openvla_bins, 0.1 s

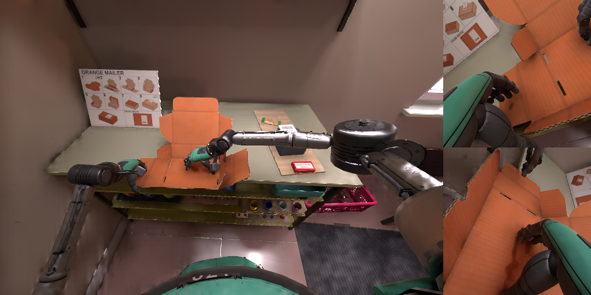R -93 97 642, -3 67 74, -98 -18 12, 96, tips 15 -12 123, 21 106 124, 4 106 125, -13 107 121, -28 105 102. L -315 125 571, -1 69 72, 11 72 -69, 80, tips 15 1 125, 21 -95 126, 4 -94 125, -12 -95 122, -27 -94 107. Base. Head -7 44. Camera 549, 1 -69 -73

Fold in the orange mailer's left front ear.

128 128 128 128 128 128 255 128 128 128 128 128 128 128 128 128 128 128 128 128 128 128 130 117 133 128 128 128 216 128 128 128 128 128 128 128 128 128 128 128 128 128 128 128 128 128 128 128 128
